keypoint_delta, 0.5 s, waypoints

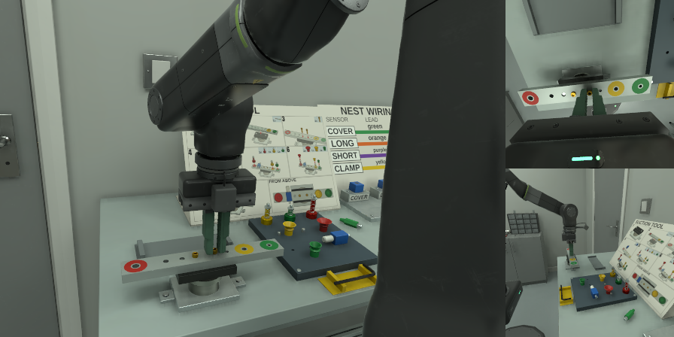R -41 279 484, 0 100 0, 93 0 36, 10. Base. Camera 364, 2 29 96, 100 -7 0

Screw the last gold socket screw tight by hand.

R500501500511499522490499478 B500500500
